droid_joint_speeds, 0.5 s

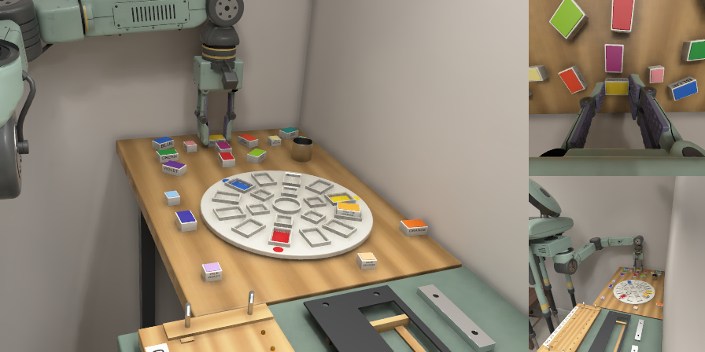R joints -87 98 85 88 82 95 90, 636 380 27, 0 0 -100, -100 2 0, 35. Torso joints 565. Camera 291 -616 438, 38 82 -43, 92 -38 8

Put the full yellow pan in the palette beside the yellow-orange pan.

[0.03, 0.09, -0.07, -0.04, -0.08, 0.08, -0.01, 0.75, 0.000]
